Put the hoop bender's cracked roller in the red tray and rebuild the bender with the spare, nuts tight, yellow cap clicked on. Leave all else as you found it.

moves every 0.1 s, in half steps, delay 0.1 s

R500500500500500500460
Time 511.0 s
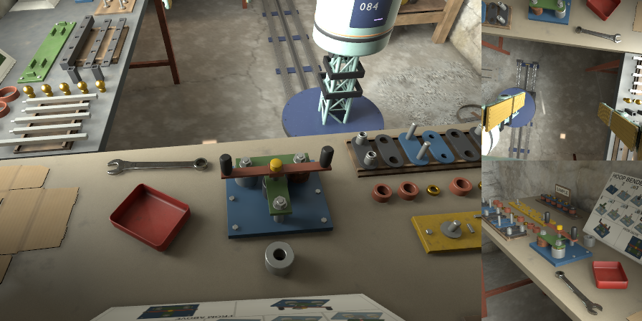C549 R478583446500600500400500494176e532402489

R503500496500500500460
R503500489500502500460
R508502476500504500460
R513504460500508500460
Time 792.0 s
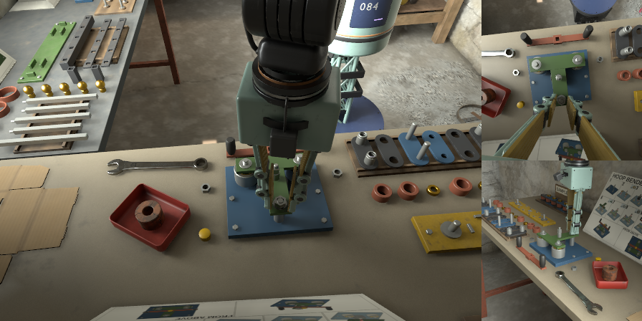C549 R514618331500600500598500480028e548457414

hold
hold
hold
hold
R500500500500466500500
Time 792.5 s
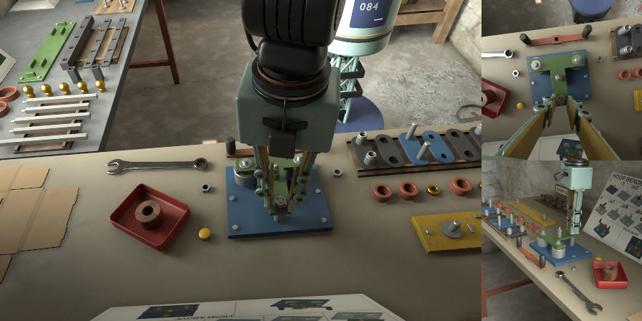C549 R513618331500600500598500480028e548457414

R500500500500432500500
R500500500500418500500
R500500500500418500500
R500500500500418500500
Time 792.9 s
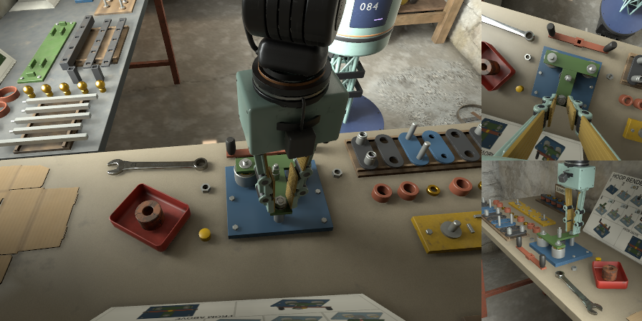C549 R513618331500600500594500535028e548457414

R500500500500418500500
R500500500500418500500
R501500502500418500500
R501500502500418500500
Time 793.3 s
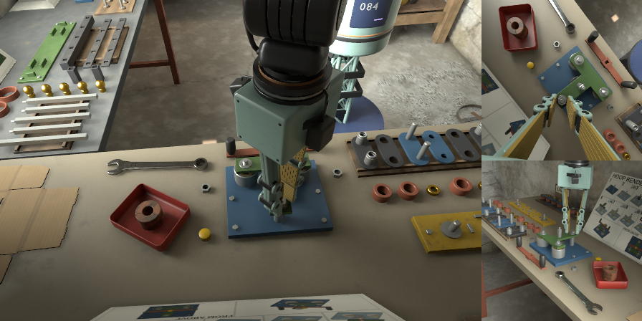C549 R513618331500600500562500578028e548457414

R500500500500418500500
R499500498500418500500
R500500500500418500500
R500500500500418500500
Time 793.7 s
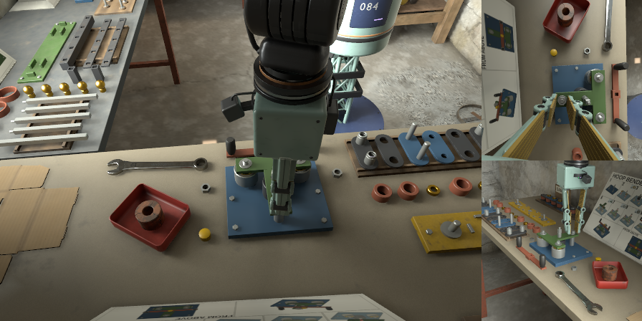C549 R513618331500600500505500600028e548457414

R500500500500418500500
R500500500502418499500
R500500500502420499500
R500500500500420500500
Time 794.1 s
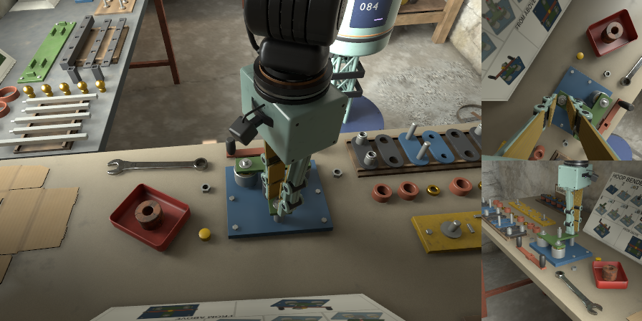C549 R513618332500600500447499584028e548457414

R498500501499418498500
R498500501499418498500
R500502500500418500500
R503500501500418500500
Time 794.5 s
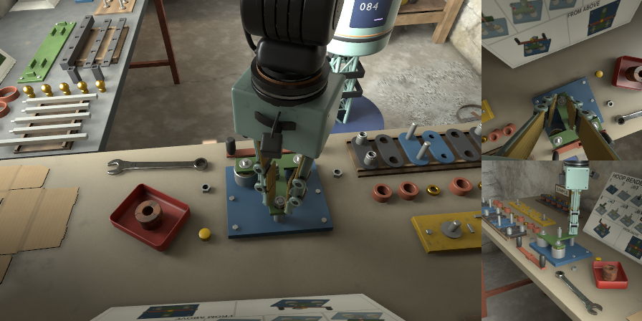C549 R513618332500600500405500531028e548457415

R500500500500418500500
R498500501500418500500
R500500500500418500500
R500500500500420500500
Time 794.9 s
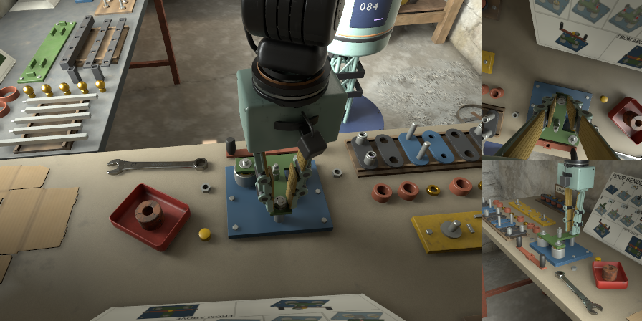C549 R513618332500600500405500470028e548457415

R500500500500418500500
R500500500500418500500
R500500500500418500500
R500500500500420500500
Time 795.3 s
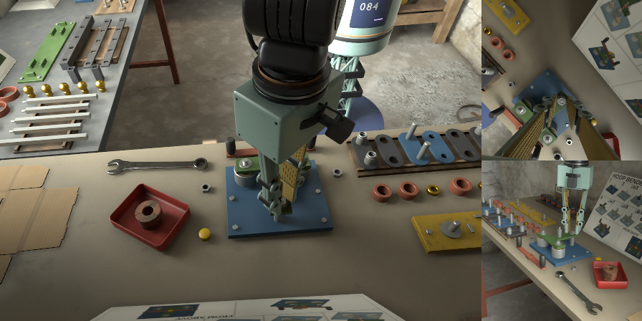C549 R513618332500600500434500425028e548457414

R500500500500418500500
R500500500500418500500
R500500500500418500500
R500500500500420500500
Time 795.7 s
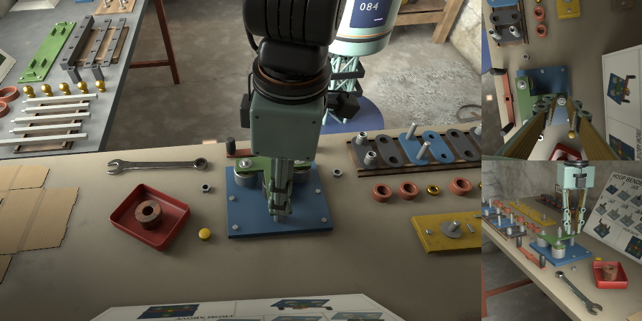C549 R513618332500600500497500400028e548457414

R500500500500428500472
R500500500500456500500
R500500500500482500500
hold
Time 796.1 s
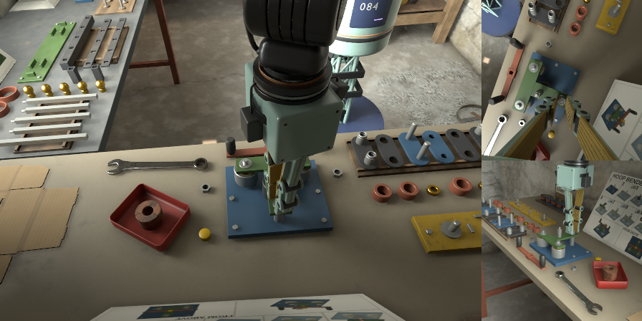C549 R513618332500600500532500405019e548457414

hold
hold
hold
R500500500500536500500
R500500500500570500500
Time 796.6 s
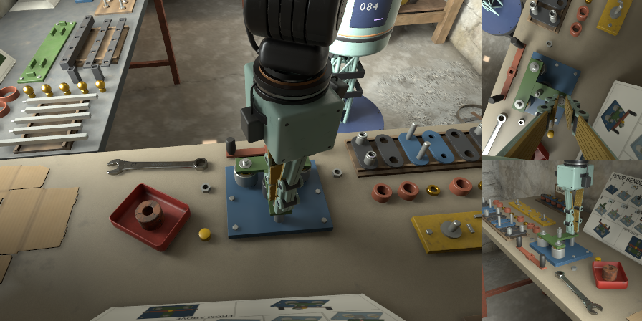C549 R513618332500600500532500405018e548457414

R500500500500582500500
R500500500500580500500
R500500500500580500500
R500500500500582500500
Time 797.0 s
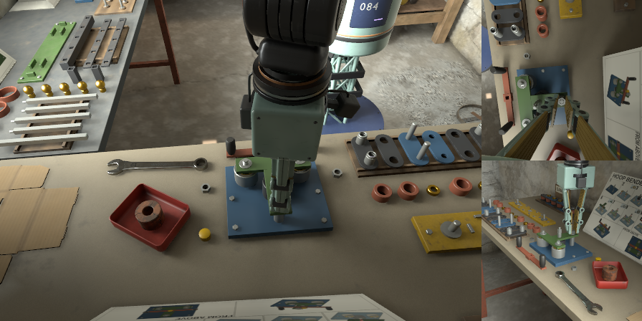C549 R513618332500600500470500405018e548457414

R500500500500582500500
R500500500500580500500
R500500500500580500500
R500500500500582500500
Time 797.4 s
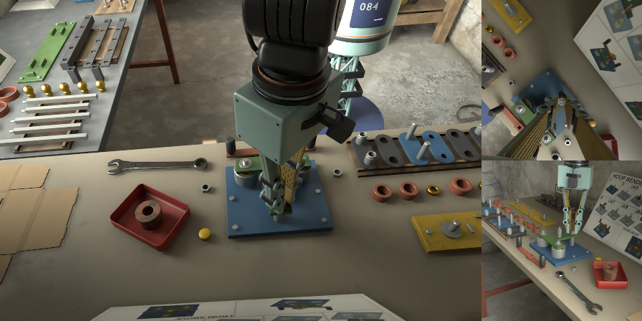C549 R513618332500600500425500434018e548457414

R500500500500582500500
R500500500500582500500
R500500500500582500500
R500500500500580500500
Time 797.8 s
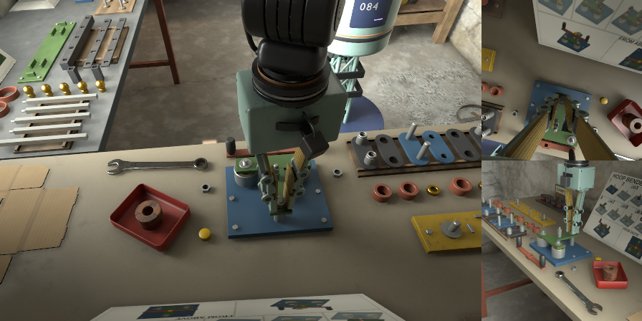C549 R513618332500600500401500489018e548457414

R500500500500580500500
R500500500500582500500
R500500500500582500500
R500500500500582500500
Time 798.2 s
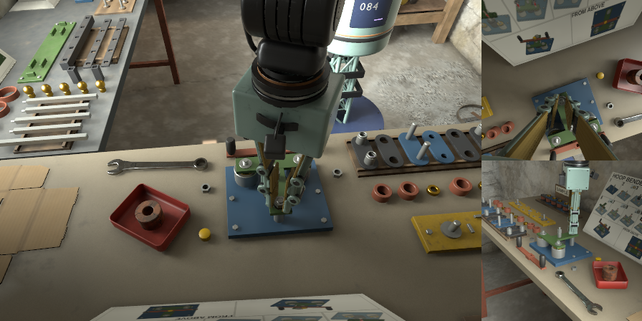C549 R513618332500600500412500548018e547457414

R500500500501580502500
R500500500500580500500
R500500500500582500500
R500500500500582500500
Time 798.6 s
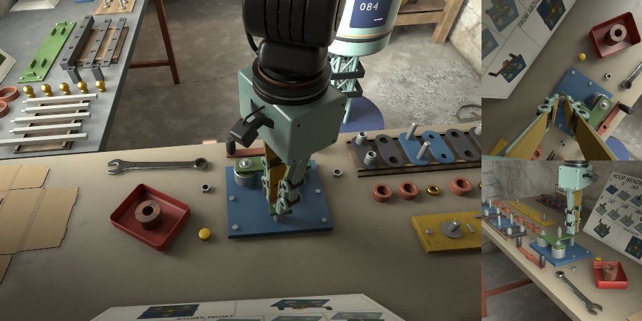C549 R513618332500600500456500590018e548457414

R500500500500582500500
R500500500500580500500
R500500500500582500500
R500500500500582500500
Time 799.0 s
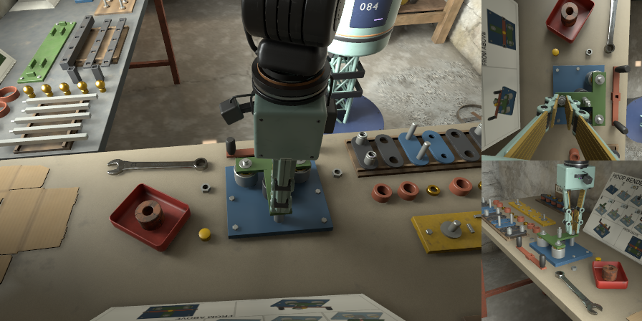C549 R513618332500600500516500599018e548457414

R500500500500580500500
R500500500500580500500
R500500500500568500500
R500500500500536500500
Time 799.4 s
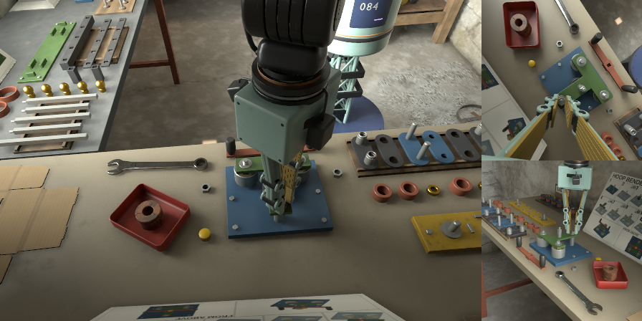C549 R513618332500600500569500572018e548457414

hold
hold
R500500500500538500500
R500500500500570500500
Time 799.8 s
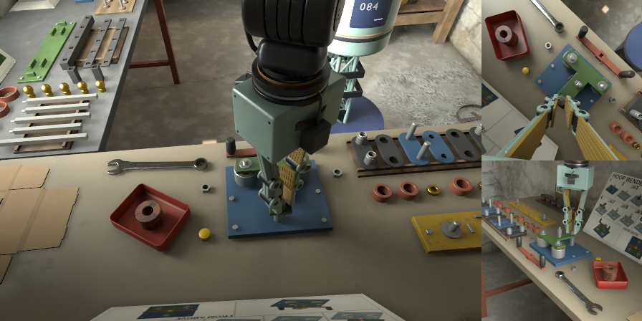C549 R513618332500600500579500561018e548457414

R500500500500560500500
hold
R500500500500508500500
hold
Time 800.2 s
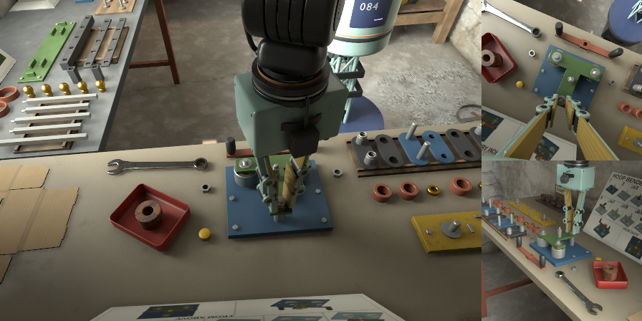C549 R513618332500600500595500531020e547457415

hold
R500500500500502500510
R500500500500502500508
hold
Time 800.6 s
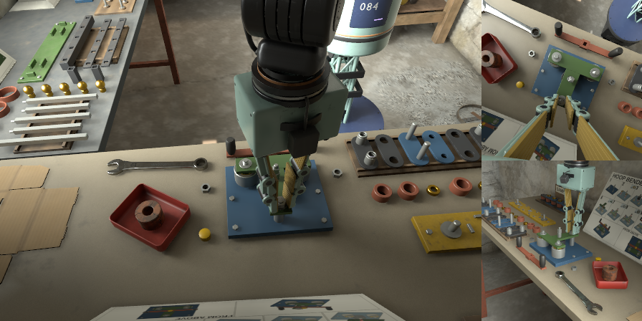C549 R513618332500600500595500530022e547457415

hold
hold
R500496500
R500488500
R501474502500494500500
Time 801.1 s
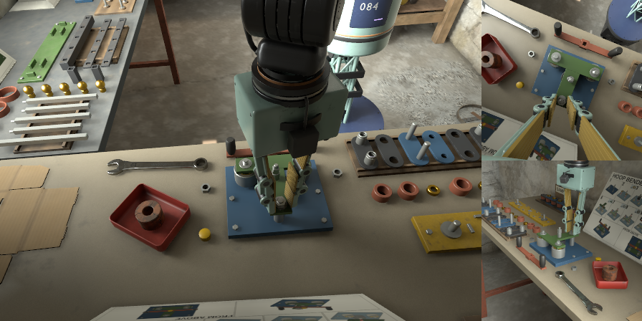C549 R513618332500600500596500529028e547457415

R504460503500486500504
R516458514500468500500
R532468526500446500500
R546484537502430499500
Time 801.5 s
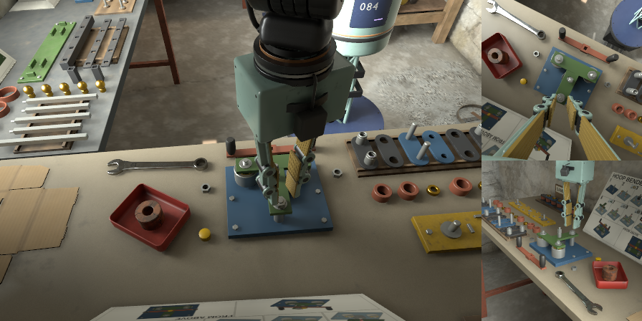C549 R515611333500600500591500541031e549451417

R551496541503424501500
R553506542503422501500
R551508543502422499500
R551512541502422499500
